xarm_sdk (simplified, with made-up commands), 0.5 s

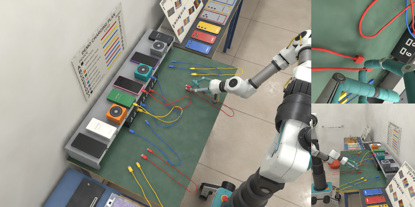R 487 -408 35, 78 -8 -62, 61 -6 79, 36, tips 0 53 154, 9 4 198, -9 4 198. Base. Camera 223 572 1385, 25 -49 -83, -90 -44 -1
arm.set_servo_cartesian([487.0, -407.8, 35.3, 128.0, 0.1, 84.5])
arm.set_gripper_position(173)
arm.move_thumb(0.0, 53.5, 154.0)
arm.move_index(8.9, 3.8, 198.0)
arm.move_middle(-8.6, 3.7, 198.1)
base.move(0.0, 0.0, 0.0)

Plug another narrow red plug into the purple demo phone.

arm.set_servo_cartesian([598.8, -412.3, 93.3, 127.9, 0.1, 89.1])
arm.set_gripper_position(101)
arm.move_index(4.9, 3.8, 197.0)
arm.move_middle(-4.7, 2.7, 197.1)
base.move(0.1, -0.1, 0.0)
